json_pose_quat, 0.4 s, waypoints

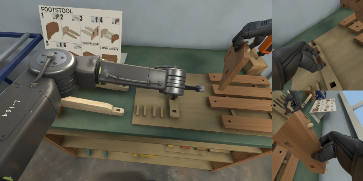R 560 -423 974, 23 -12 -97, 49 87 0, 13, tips 13 23 105, 19 49 106, 5 48 105, -9 36 47, -18 35 43. L 477 -191 827, -4 -24 -97, -99 15 1, 10, tips 13 -22 104, 13 -54 105, 6 -37 54, -8 -33 49, -18 -34 44. Base. Head -4 51. Camera 153 -9 1271, 62 -4 -79, -6 -100 0
{"right": {"position": [0.560, -0.423, 0.974], "rotation": [0.127, 0.250, 0.959, -0.031], "gripper": 0.013, "thumb": [0.013, 0.023, 0.105], "index": [0.019, 0.049, 0.106], "middle": [0.005, 0.048, 0.105], "ring": [-0.009, 0.036, 0.047], "little": [-0.018, 0.035, 0.043]}, "left": {"position": [0.477, -0.191, 0.827], "rotation": [0.094, 0.647, -0.753, 0.076], "gripper": 0.010, "thumb": [0.013, -0.022, 0.104], "index": [0.013, -0.054, 0.105], "middle": [0.006, -0.037, 0.054], "ring": [-0.008, -0.033, 0.049], "little": [-0.018, -0.034, 0.044]}, "base": [0.000, 0.000, 0.000], "head": [-0.063, 0.883]}

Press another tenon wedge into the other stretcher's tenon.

{"right": {"position": [0.560, -0.423, 0.975], "gripper": 0.000, "thumb": [0.013, 0.044, 0.098], "index": [0.018, 0.040, 0.102], "middle": [0.004, 0.036, 0.099], "ring": [-0.009, 0.035, 0.047], "little": [-0.018, 0.035, 0.042]}, "left": {"position": [0.475, -0.172, 0.895], "rotation": [0.093, 0.645, -0.754, 0.077], "gripper": 0.000, "thumb": [0.015, -0.038, 0.099], "index": [0.015, -0.039, 0.100], "middle": [0.006, -0.037, 0.053], "ring": [-0.008, -0.034, 0.049], "little": [-0.018, -0.035, 0.043]}}
